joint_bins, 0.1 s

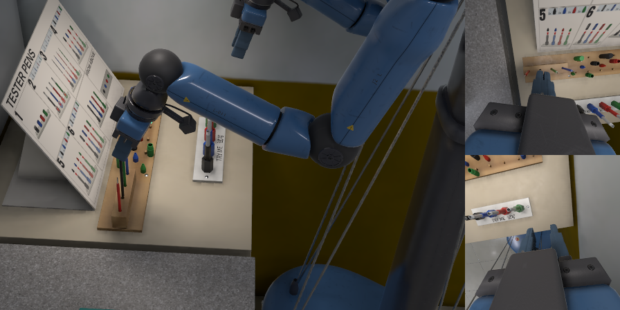R joints 5 -19 138 1 -103 -5, 351 -234 1042, 26 0 -96, 0 -100 0, 30. L joints -10 11 102 2 -91 -5, 565 126 1025, 36 -9 -93, -26 -97 0, 1. Torso joints 828. Base. Camera 362 1169 1943, -1 -75 -66, -100 -3 5

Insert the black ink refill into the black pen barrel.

128 128 128 128 128 128 80 123 125 139 127 121 131 0 128 128 128 128
